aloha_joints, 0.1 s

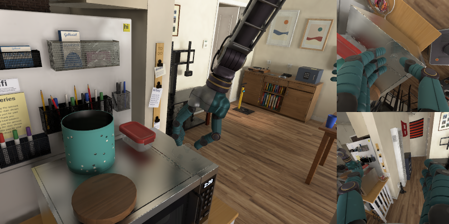R joints 20 19 -5 126 77 73 -50, 607 -95 660, 38 92 -7, 90 -38 -19, 202, tips 0 -119 232, 37 116 235, 0 116 235, -37 116 235. L joints 48 1 -3 136 -63 23 85, 296 638 397, 5 29 -96, -16 -94 -29, 44, tips 0 37 232, 37 -36 235, 0 -35 235, -37 -35 235. Torso joints 369. Camera -453 718 825, 92 2 -39, 5 -100 7
[0.831, 0.018, -0.046, 2.379, -1.098, 0.394, 1.479, 0.22, 0.000, 0.037, 0.232, 0.037, -0.036, 0.235, 0.000, -0.035, 0.235, -0.037, -0.035, 0.235, 0.346, 0.336, -0.084, 2.200, 1.352, 1.276, -0.878, 1.00, 0.000, -0.119, 0.232, 0.037, 0.116, 0.235, 0.000, 0.116, 0.235, -0.037, 0.116, 0.235, 0.369]

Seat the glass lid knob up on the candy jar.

[0.832, 0.046, -0.056, 2.388, -1.186, 0.369, 1.566, 0.22, 0.000, 0.038, 0.232, 0.037, -0.036, 0.234, 0.000, -0.035, 0.234, -0.037, -0.035, 0.235, 0.346, 0.336, -0.084, 2.200, 1.352, 1.276, -0.878, 1.00, 0.000, -0.119, 0.232, 0.037, 0.116, 0.235, 0.000, 0.116, 0.235, -0.037, 0.116, 0.235, 0.369]
